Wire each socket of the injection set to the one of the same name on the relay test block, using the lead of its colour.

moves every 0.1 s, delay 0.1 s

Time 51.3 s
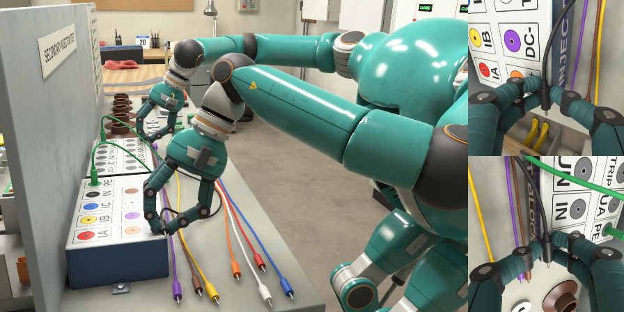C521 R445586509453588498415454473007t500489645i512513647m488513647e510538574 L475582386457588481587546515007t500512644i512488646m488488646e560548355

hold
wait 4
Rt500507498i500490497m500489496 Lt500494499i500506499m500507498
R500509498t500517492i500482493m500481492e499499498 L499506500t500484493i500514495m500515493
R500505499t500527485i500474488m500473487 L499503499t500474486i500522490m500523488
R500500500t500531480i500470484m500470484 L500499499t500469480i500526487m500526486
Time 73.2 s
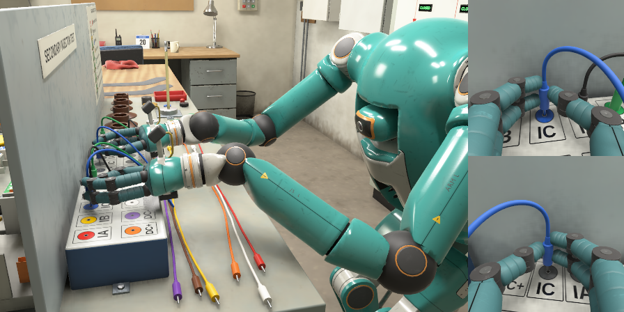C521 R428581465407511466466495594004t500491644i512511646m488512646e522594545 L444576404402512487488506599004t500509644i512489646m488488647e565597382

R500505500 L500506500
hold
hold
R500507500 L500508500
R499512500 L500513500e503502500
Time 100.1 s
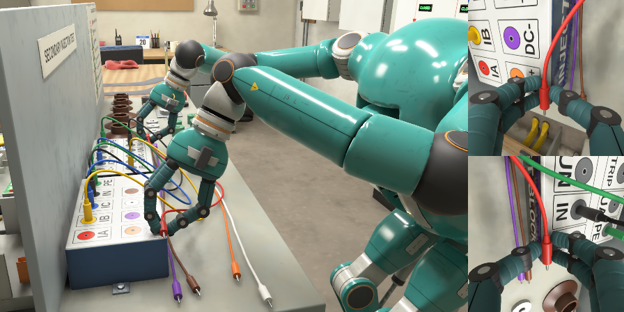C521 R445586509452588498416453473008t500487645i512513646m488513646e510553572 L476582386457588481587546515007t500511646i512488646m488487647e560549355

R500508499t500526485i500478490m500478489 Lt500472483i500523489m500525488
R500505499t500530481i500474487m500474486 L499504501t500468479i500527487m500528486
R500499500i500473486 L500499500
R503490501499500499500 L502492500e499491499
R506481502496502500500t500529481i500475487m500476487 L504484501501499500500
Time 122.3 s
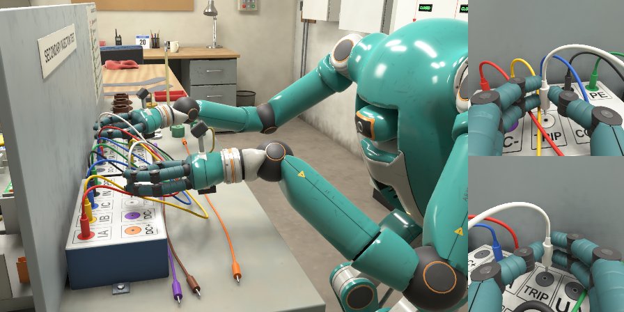C521 R423578484422509438437492577004t500491644i512511646m488512646e526591565 L460574407401509487487507599004t500510644i512489646m488488646e574601378

R500506499 L500505501
R500509500 L500507501
R500511500 L500511500
R500508500 L500508500
R500505500501500499500
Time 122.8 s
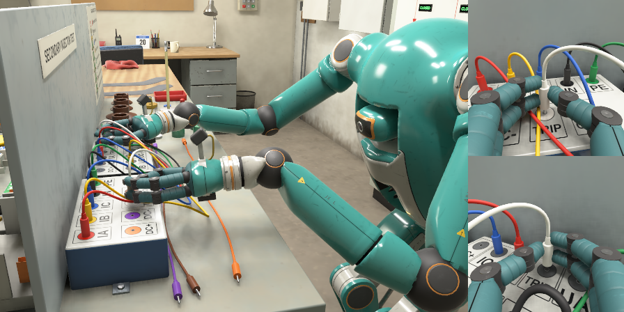C521 R423582484422509438437491577004t500491644i512511646m488512646e527592565 L459577407401509488488508599004t500509644i512489646m488488647e576602379

hold
R499503500
R499504500 L500504500
R500508500 L500508500
R500513500 L500513500
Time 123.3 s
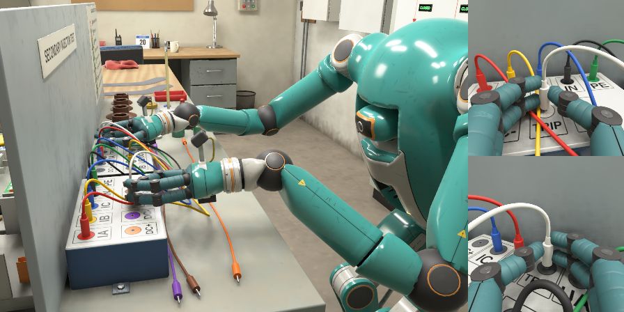C521 R423582484422510438437491577004t500491644i512511646m488512646e527592565 L460578407401509488488508599004t500509644i512489646m488488647e576602379

R500516500 L499516500e505504502
R499518500 L499518500e505504501
R499517500 L499517500e505504501
R499517500 L499518500e505504502
R499518500 Le504503502
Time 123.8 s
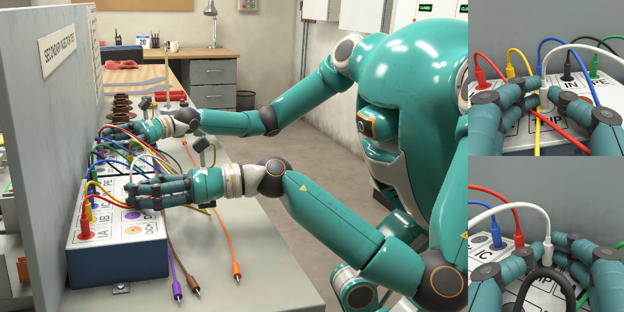C521 R423584484422508438437491577004t500491644i512511646m488512646e527593564 L460580407401507488488509599004t500509644i512489646m488488647e578603380

R499516500 L499517500
R499510500501500497500 L499510500
R499503500 L499504500
R499502500 L499502500
hold
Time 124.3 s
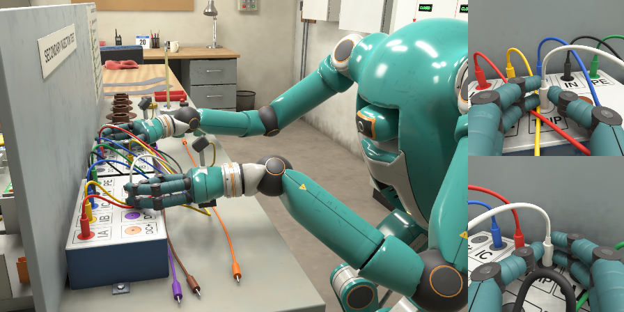C521 R423584484422509438437491577004t500491644i512511646m488512646e527593565 L460580407401509487488509599004t500509644i512489646m488488647e577603379

hold
R499501500500500500500 L499501500500500500500
hold
hold
hold
R500500500 L500500500
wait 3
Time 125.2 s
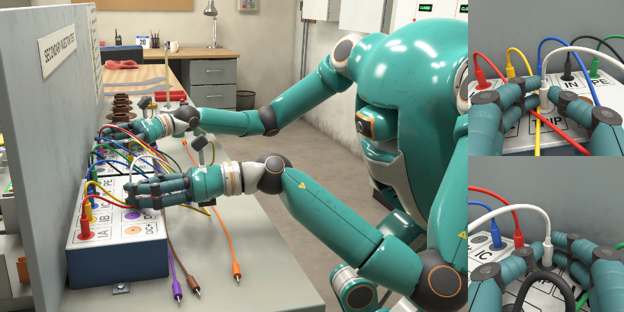C521 R423584484422510438437491577004t500491644i512511646m488512646e527592565 L459580407401509487488509599004t500509644i512489646m488488647e577603379

Rt500529481m500475487 Lt500472482i500525487
Rt500520488i500483492m500482491 Lt500480489i500518491m500519491
Rt500504497i500496498m500495497 Lt500496498i500504498m500505498
Rt500493501i500504500m500503500 Lt500507501i500496500m500497500
Rt500492501i500505500m500504500 Lt500508502i500495500m500496500
Rt500492502i500505501m500504501 Lt500508502i500495501m500496500
Rt500496501m500503501 L499501500t500504501i500497500m500496500
Rt500499500i500501500m500503500 Lt500501500i500499500
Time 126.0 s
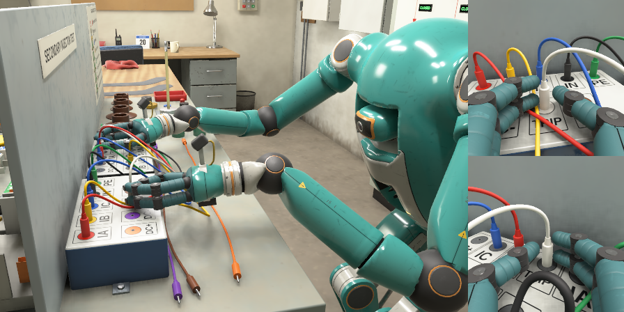C521 R423584484422510438437491577015t500483645i512515646m488515646e527592565 L460579407401509487488509599015t500517646i512484646m488485647e577603379

R501499501t500501500m500502500 L502500500
R508491507 L513495501t500499500
R514481512 L523488502500501498500
R515469513m500499500 L527476503495505491500
R515464512 L526470500490509484500m500501500e489459457
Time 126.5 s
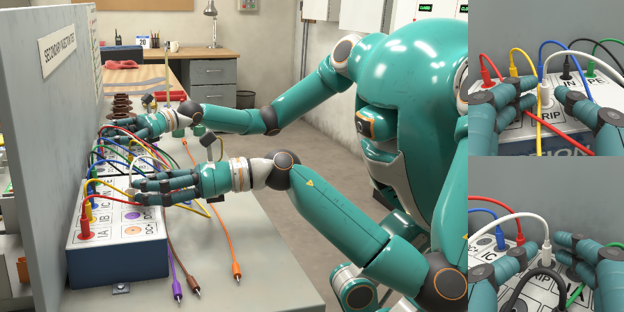C521 R426580487422510438437491577017t500482646i512516646m488518647e529593568 L465577408401510488489509599018t500518646i512483646m488482647e579603378

R520474516 L523472492487513480500e488443449
R526486521500499499500m500499500 L520479483485514477500m500502500
R529493524503498498500 L516488475485515476500
R527494523507496497500 L512496471487514478500
R522496520514490493500e502452543 L509500472489512481500
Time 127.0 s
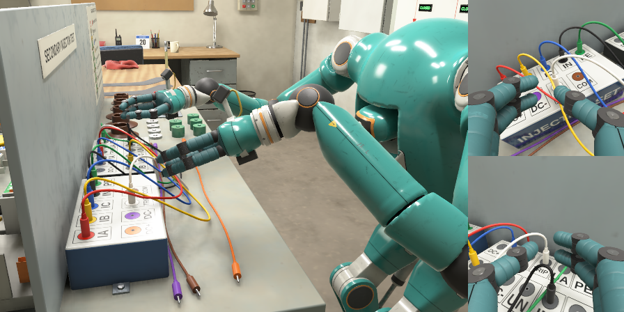C521 R439568496423512437436491576017t500483646i512516646m488516647e535589580 L476566402410544503518531593017t500517646i512483646m488483647e576575354

R517498517521485490500e492430542 L507501476491510483500
R511502519525484489500e488429529 L506501478491509484500
R505505521526484489500e486444512 L506504479491509485500
R499507520525483488500 L506506480491510485500
R494509520524483488500 L506508480491510485500
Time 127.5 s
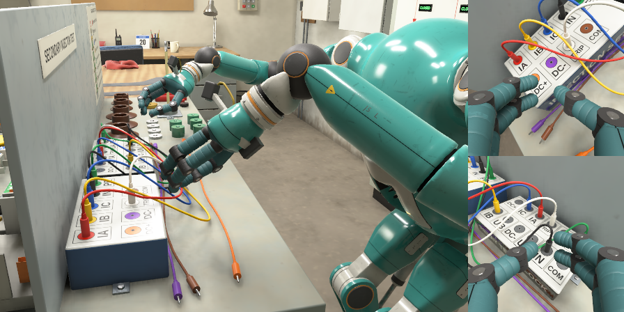C521 R447569507444549433418478553017t500483646i512516646m488516647e532560596 L481566389429570508546537580017t500517646i512483646m488484647e578558346

R492510520525483488500 L505509480491509485500
R493509519525483489500 L505511481491509485500
R493508519525483489500 L504512482490509485500
R493510520525484489500 L504514484490509485500
R493511519526484489500 L503517488491509486500
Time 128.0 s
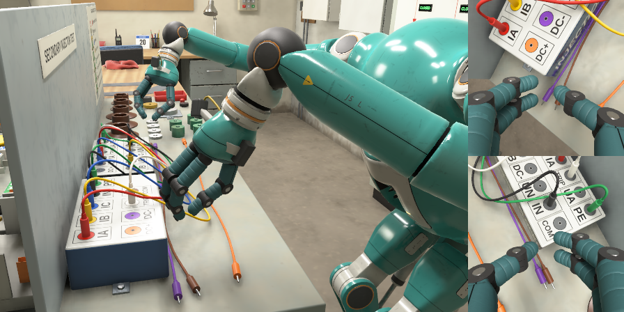C521 R445574518477584451403482515017t500483646i512516646m488516647e518549585 L485572379453588505570533563017t500517646i512483646m488484647e574551347

R493513517526484489500 L501520492491509486500
R494516513526484489500 L500522497490509485500
R496520509524485489500 L499522499491509486500
R498523504518489492500 L499522500494506491500
R499521500511493496500 L499519501497503495500
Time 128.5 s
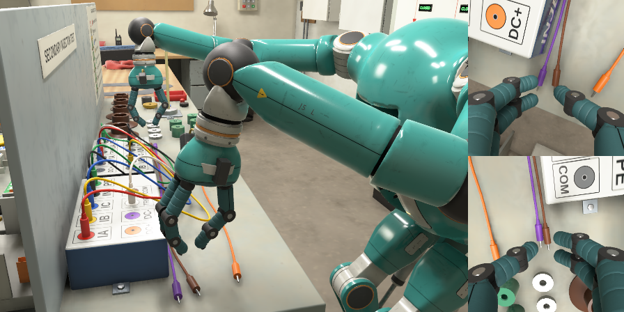C521 R442582527506599492402505482017t500483646i512516646m488516647e504542563 L486583375479598495587521545017t500517646i512483646m488484647e565550352

R500513500 L500511501
hold
hold
hold
R495506496499500507500
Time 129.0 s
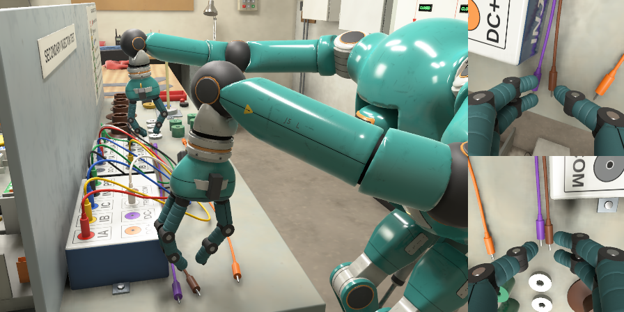C521 R442588528510599502403510476017t500483646i512516646m488516647e503543558 L486588375483598493589519542017t500517646i512483646m488484647e563552353

R492511493497500514500
R496513495496500516500
R501512499496499514500
R503508500497499508500
R503505500499500503500
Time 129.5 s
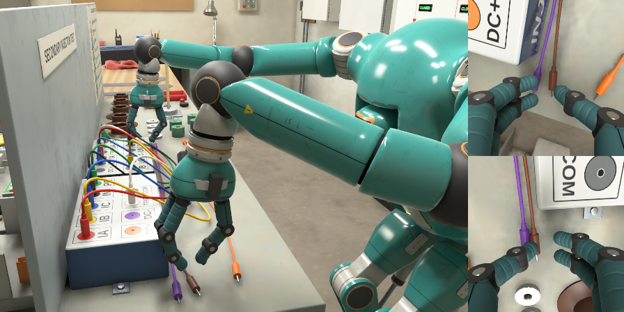C521 R440593526489599498404489476017t500483646i512516646m488516647e507548568 L486588375483598493589519542017t500517646i512483646m488484647e563552353

R505502501
R509501503
R512500504
R512500503
R508497502
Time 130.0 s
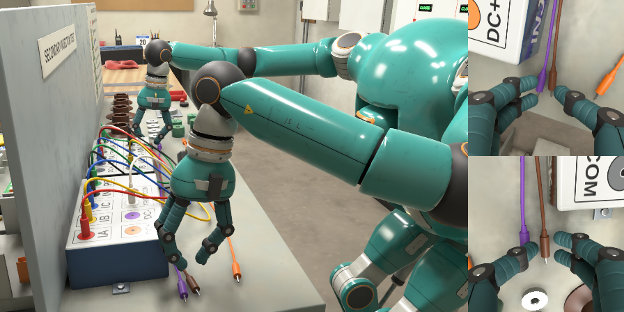C521 R443594527486599497404486476016t500483646i512516646m488516647e510549574 L486588375483598493589519542017t500517646i512483646m488484647e563552353

R502494500500500498500
R493492499502500493500
R488493498503500489500
R491495497502500491500
R497498499
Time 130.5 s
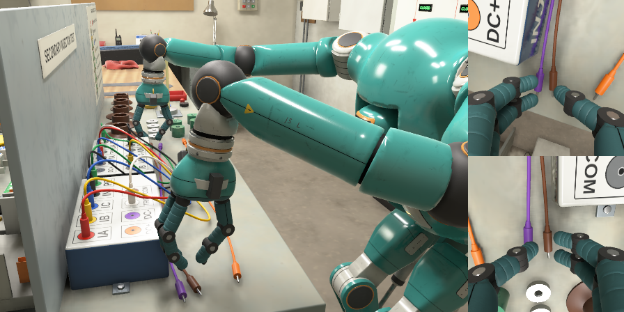C521 R443591527495600499403495476016t500483646i512516646m488516647e507547568 L486588375483598493589519542017t500517646i512483646m488484647e563552353

hold
hold
hold
hold
L501500500499497500500
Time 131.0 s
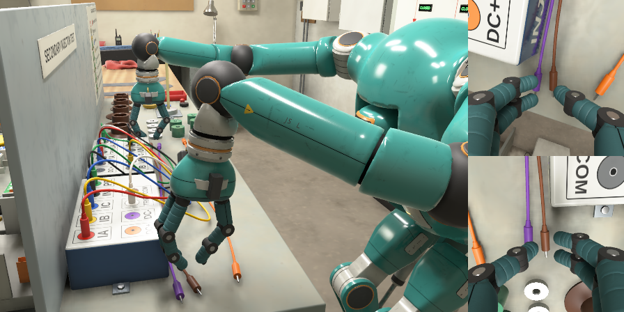C521 R442591527499600500403498476016t500483646i512516646m488516647e506546566 L486588375483598493589519542017t500517646i512483646m488484647e563552353

L501500500499495500500
L500499500499496500500
hold
L500500500
hold
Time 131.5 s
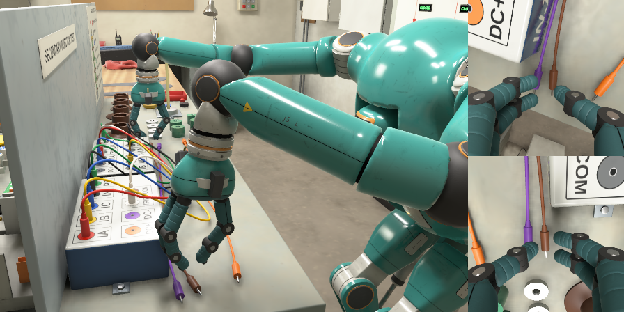C521 R442591527498600500403498476016t500483646i512516646m488516647e506546566 L486588375483598490587519546017t500517646i512483646m488484647e563551353

R500501500501500499500t500503500i500497500m500497500 L500501500t500497500i500504500m500503500
R498504500502500494500t500506498i500497499m500496499 L502507501t500494498i500504499m500504499
R497508500503500489500t500503500i500498500m500497500 L503514501501500500500t500497500i500503500m500503500
R499509500502500491500t500506498i500496499m500495499 L502516501t500494498i500504499m500504499
R500508500t500512495i500491497m500491497 L501515500t500489496i500508497m500508497
R500508501t500498501i500500501m500500501 L500512501t500502501i500500501m500499501
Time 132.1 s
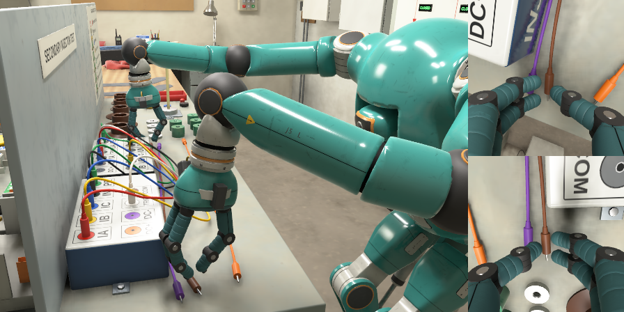C521 R442594527510599502404510476008t500488645i512513646m488513646e503546558 L487593375483598491586519547008t500513645i512487646m488488646e564554353

R500509500m500503501 L501510501t500505502m500497501
R498506499i500504502 L502506501i500496502
R496502499500500501500 L503502501501500499500
R498501499499500505500 L500502499505500490500i500499500
R501502500498500508500e508502522 L495503497509500482500
